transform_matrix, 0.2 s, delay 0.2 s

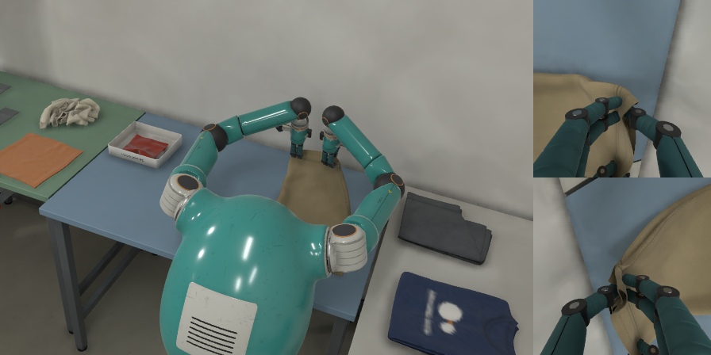R 643 -72 955, 34 -4 -94, -93 16 -34, 0, tips 0 -8 145, 12 8 147, -12 7 147. L 642 51 954, 33 0 -94, 94 6 33, 0, tips 0 8 146, 12 -8 147, -12 -8 147. Base. Camera -1018 -325 2093, 77 22 -60, 34 -94 9
right matrix: -0.165 -0.927 0.337 0.643 -0.986 0.159 -0.044 -0.072 -0.013 -0.340 -0.940 0.955; gripper: 0.000; thumb: 0.000 -0.008 0.145; index: 0.012 0.008 0.147; middle: -0.012 0.007 0.147
left matrix: -0.058 0.941 0.333 0.642 0.998 0.060 0.004 0.051 -0.016 0.333 -0.943 0.954; gripper: 0.000; thumb: 0.000 0.008 0.146; index: 0.012 -0.008 0.147; middle: -0.012 -0.008 0.147
base: 0.000 0.000 0.000

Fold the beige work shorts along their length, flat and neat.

right matrix: -0.132 -0.908 0.397 0.632 -0.991 0.125 -0.043 -0.072 -0.011 -0.399 -0.917 0.970; thumb: 0.000 0.006 0.138; index: 0.012 -0.004 0.141; middle: -0.012 -0.005 0.141
left matrix: -0.048 0.918 0.394 0.631 0.999 0.049 0.006 0.051 -0.014 0.394 -0.919 0.969; thumb: 0.000 -0.009 0.137; index: 0.012 0.005 0.141; middle: -0.012 0.004 0.141
